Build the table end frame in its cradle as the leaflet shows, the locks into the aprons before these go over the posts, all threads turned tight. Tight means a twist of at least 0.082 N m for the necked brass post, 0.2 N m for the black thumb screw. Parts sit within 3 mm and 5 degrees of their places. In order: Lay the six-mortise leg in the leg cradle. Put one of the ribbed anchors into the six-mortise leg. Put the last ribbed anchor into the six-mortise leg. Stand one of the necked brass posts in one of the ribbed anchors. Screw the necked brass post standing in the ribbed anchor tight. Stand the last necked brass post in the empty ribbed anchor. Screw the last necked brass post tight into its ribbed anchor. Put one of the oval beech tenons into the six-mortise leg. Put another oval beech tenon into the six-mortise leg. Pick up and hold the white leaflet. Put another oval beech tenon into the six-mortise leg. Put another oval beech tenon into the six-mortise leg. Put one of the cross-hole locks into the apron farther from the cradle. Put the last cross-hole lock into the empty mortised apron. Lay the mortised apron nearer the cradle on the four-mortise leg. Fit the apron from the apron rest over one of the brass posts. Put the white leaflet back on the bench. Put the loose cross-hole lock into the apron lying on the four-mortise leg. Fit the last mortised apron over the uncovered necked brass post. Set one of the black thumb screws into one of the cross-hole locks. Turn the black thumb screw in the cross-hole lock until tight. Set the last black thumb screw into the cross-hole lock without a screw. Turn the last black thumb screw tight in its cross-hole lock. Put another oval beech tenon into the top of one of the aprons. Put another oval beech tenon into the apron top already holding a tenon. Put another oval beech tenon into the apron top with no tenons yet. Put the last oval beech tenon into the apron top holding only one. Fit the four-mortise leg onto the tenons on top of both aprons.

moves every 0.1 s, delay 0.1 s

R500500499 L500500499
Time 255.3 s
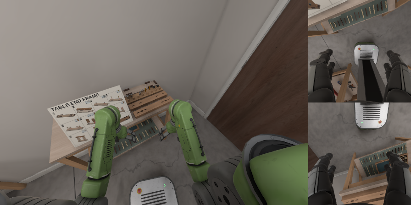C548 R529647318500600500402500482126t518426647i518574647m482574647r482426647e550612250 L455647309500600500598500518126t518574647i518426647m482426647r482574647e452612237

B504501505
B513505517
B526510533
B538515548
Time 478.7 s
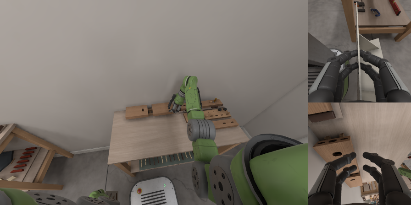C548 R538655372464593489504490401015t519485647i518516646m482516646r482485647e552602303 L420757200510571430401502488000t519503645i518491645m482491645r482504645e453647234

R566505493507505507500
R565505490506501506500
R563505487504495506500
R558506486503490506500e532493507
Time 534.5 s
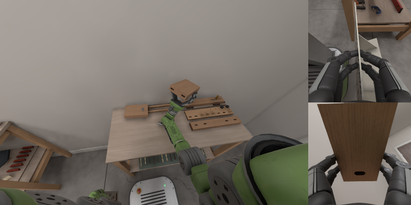C548 R548597366533411531568500427097t518443647i518556646m482556647r482443646e542623278 L421756200510571430401502488000t519503645i518491645m482491645r482504645e455647234

Re503500499
R500498499
hold
hold
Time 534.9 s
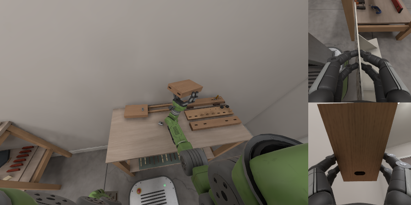C548 R549597366528409531558490419097t518443647i518556646m482556647r482443646e544623277 L421756200510571430401502488000t519503645i518491645m482491645r482504645e455647234

hold
R505495500496514489500
R508493501492529478500
R510492502491537472500
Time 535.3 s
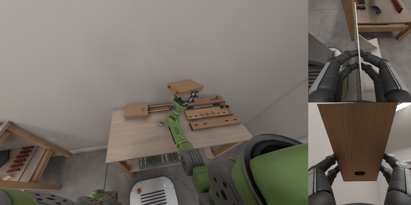C548 R549596367522408531546482413097t518443647i518556646m482556647r482443646e545623277 L421756200510571430401502488000t519503645i518491645m482491645r482504645e455647234

R509492502493537472500
R509492503495537472500
R509492504496537472500e509500498
R508491504498536471500e509499498
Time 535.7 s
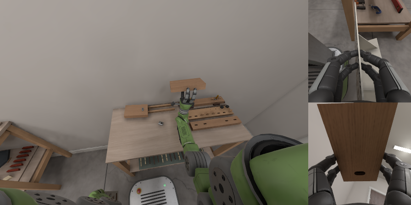C548 R552594368501406533485467407097t518443647i518556646m482556647r482443646e549625276 L421756200510571430401502488000t519503645i518491645m482491645r482504645e455647234

R507491504500536470500e509499498
R507492505501535470500e509500498
R506493507502535470500e508500499
R505494508504534469500e508499499
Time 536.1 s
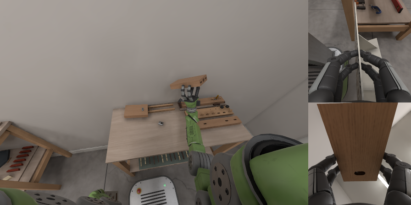C548 R554591371478410539430487430097t518443647i518556646m482556647r482443646e553624275 L421756200510571430401502488000t519503645i518491645m482491645r482504645e455647234

R505495508505533468500e508499499
R505497509505532467500e507499498
R505498509505531466500e507499498
R506501510506530465500e507498498
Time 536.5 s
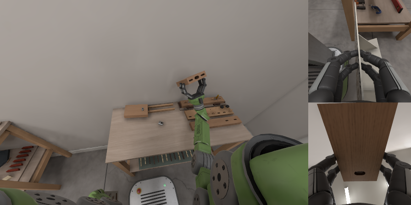C548 R555590376459423548409530470097t518443647i518556646m482556647r482443646e556624274 L420755200510571430401502488000t519503645i518491645m482491645r482504645e456647234

R506502511507529464500
R507504512507528464500
R508506513507527463500
R510509513507525462500
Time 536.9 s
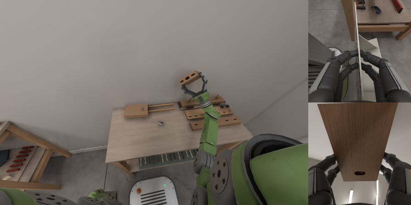C548 R558593381446443561433574510097t518443647i518556646m482556647r482443646e558623274 L420755200510571430401502488000t519503645i518491645m482491645r482504645e456647234

R511510513506524461500
R512512512506523460500
R513514511506523459500e500496495
R515515511506521459500
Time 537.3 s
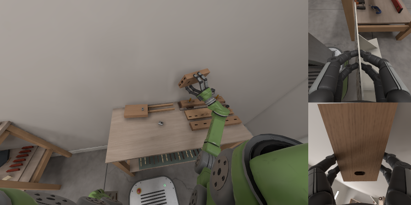C548 R562599388444468577491594532097t518443647i518556646m482556646r482443646e560623273 L420755200510571430401501488000t519503645i518491645m482491645r482504645e456647234

R516516510505520458500
R517517508504519457500
R516518507504518457500
R515520504503516456500
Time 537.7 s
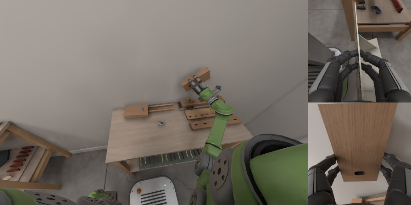C548 R570608393456493590555577533097t518443647i518556646m482556646r482443646e559623271 L420756200510571430401501488000t519503645i518491645m482491645r482504645e455647234

R513522502502514456500
R510524499501512456500
R506527497500509459500
R502527495500506468500e491503487
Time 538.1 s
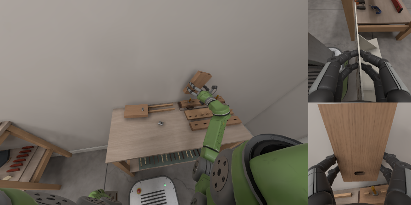C548 R575618394476512596594527520097t518443647i518556646m482556647r482443646e556624267 L420756200510571430401501488000t519503645i518491645m482491645r482504645e455647234

R499522495500504479500e493503489
R499513496500502489500e496502494
Re499501498
hold
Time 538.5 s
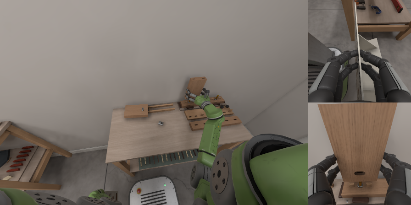C548 R576627393485517597599500515097t518443647i518556646m482556647r482443646e553626263 L420756200510571430401502488000t519503645i518491645m482491645r482504645e455647234

hold
R500498499
hold
R499498499
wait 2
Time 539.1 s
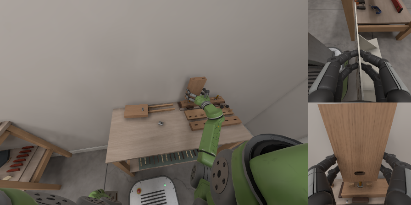C548 R575627393485517597599500515097t518443647i518556646m482556647r482443646e553626263 L420756200510571430401502488000t519503645i518491645m482491645r482504645e455647234

hold
R500500499500499500500
R500503498500498499500
R500505498500498499500
R500505499
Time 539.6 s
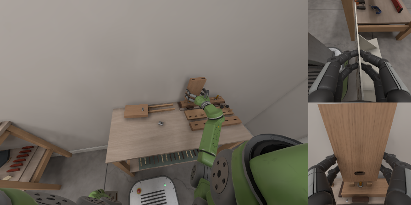C548 R575628393483518597599500517097t518443647i518556646m482556647r482443646e553626263 L420756200510571430401502488000t519503645i518491645m482491645r482504645e455647234

R500505499
R500505499
R500506498
R500508498
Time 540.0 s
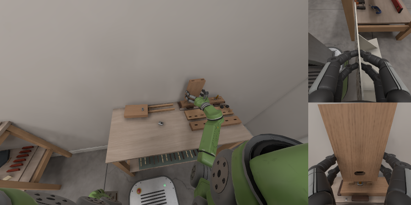C548 R575631393483518597598500518097t518443647i518556646m482556647r482443646e553627263 L420756200510571430401502488000t519503645i518491645m482491645r482504645e455647234

R500510499
R500510499
R500510499
R500510498
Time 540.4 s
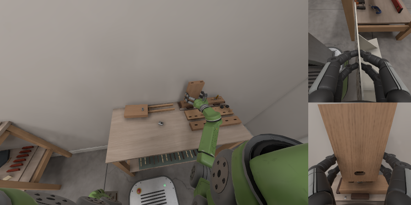C548 R575636393483518597598500518097t518443647i518556646m482556647r482443646e553628263 L420756200510571430401502488000t519503645i518491645m482491645r482504645e455647234

R500510498
R500509498
R499507499
hold
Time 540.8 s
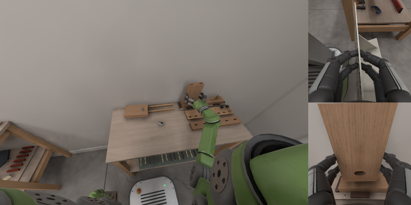C548 R576638393483517597598500518097t518443647i518556646m482556647r482443646e553630263 L421756201510571430401502488000t519503645i518491645m482491645r482504645e455647235

hold
R500501500
R499496499
R499491500
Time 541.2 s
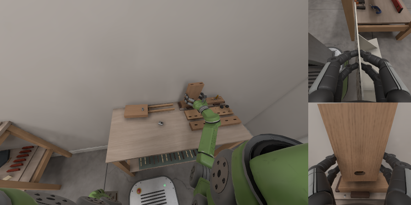C548 R575638393483517597598500518097t518443647i518556646m482556647r482443646e553630263 L420756200510571430401502488000t519503645i518491645m482491645r482504645e455647235

R500488499
R500490498
hold
R500497499
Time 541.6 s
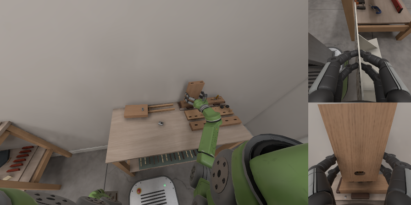C548 R575635393483518597598500518097t518443647i518556646m482556647r482443646e553628262 L420756200510571430401501488000t519503645i518491645m482491645r482504645e455647234

hold
R500497499 Lt501474482i499536475m499537474r499468477
R500492499500501500500
R500485499
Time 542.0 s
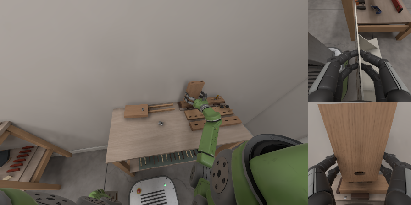C548 R575635393483518597598500518097t518443647i518556646m482556647r482443646e553628263 L420756200510571430401501488000t519503645i518491645m482491645r482504645e455647234

R500482499501502500500
R500485499
R500493499
R500501499
